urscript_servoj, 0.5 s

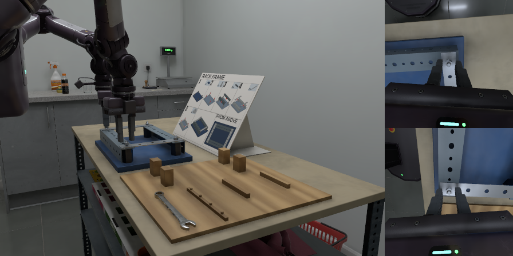R joints 134 0 -133 114 -36 25 -78, 384 -2 93, 0 0 -100, 99 13 0, 24. L joints -46 121 39 126 -68 10 139, 385 278 93, 0 0 -100, 16 99 0, 24. Torso joints 722. Base. Camera 149 -899 309, 44 87 -20, 89 -45 -1
servoj([2.3396, -0.0022, -2.3213, 1.9955, -0.6215, 0.4448, -1.3625]) # right
rq_move(200) # right
servoj([-0.7990, 2.1122, 0.6721, 2.1923, -1.1920, 0.1816, 2.4339]) # left
rq_move(199) # left
set_torso([0.722])
set_base([0.000, 0.000, 0.0000])

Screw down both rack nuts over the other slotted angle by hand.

servoj([2.3187, -0.0064, -2.3315, 1.9960, -0.6126, 0.4159, -1.3654]) # right
rq_move(210) # right
servoj([-0.8192, 2.1158, 0.6631, 2.1873, -1.1714, 0.1641, 2.4316]) # left
rq_move(209) # left
set_base([0.000, 0.000, 0.0003])
